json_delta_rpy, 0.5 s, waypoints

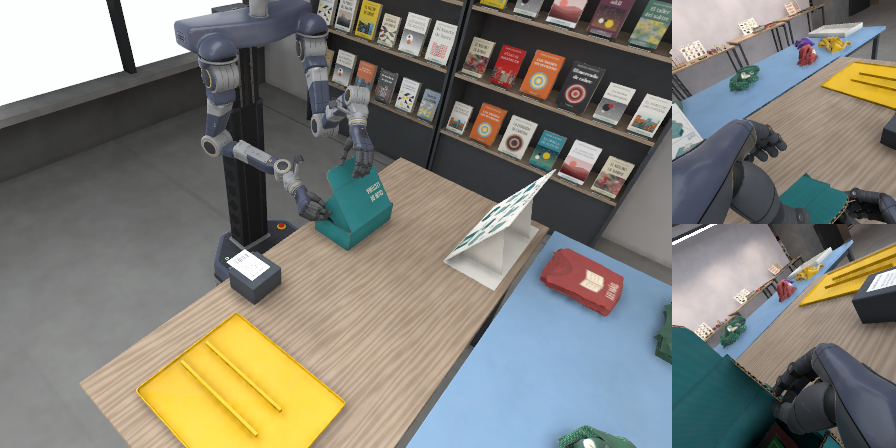R 531 -130 112, 83 47 -30, 50 -87 0, 0, tips 15 39 124, 23 55 126, 4 54 125, -12 46 120, -28 51 109. L 554 -71 280, -1 -39 -92, -95 30 -11, 73, tips 15 -2 125, 21 -91 125, 4 -90 126, -13 -91 121, -28 -93 108. Base. Camera 1303 -1011 1088, -48 58 -66, 73 68 7

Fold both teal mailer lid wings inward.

{"right": {"position": {"x": -1.1, "y": 2.6, "z": -5.2}, "rotation": {"roll": 0.1, "pitch": 0.5, "yaw": 0.8}, "thumb": {"thumb_x": -0.3, "thumb_y": 22.4, "thumb_z": -9.2}, "index": {"index_x": -2.5, "index_y": -14.8, "index_z": -6.5}, "middle": {"middle_x": 0.7, "middle_y": -8.2, "middle_z": -4.0}, "ring": {"ring_x": -0.1, "ring_y": -0.5, "ring_z": -0.2}, "little": {"little_x": 0.6, "little_y": -0.5, "little_z": -0.3}}, "left": {"position": {"x": 0.4, "y": 0.3, "z": -1.6}, "thumb": {"thumb_x": 0.0, "thumb_y": -0.1, "thumb_z": 0.0}, "index": {"index_x": 0.2, "index_y": -0.7, "index_z": 0.2}, "middle": {"middle_x": 0.0, "middle_y": -0.2, "middle_z": 0.0}, "little": {"little_x": 0.1, "little_y": -0.1, "little_z": 0.2}}, "base": {"forward": -0.2, "left": 0.3, "turn_left": 0.0}}
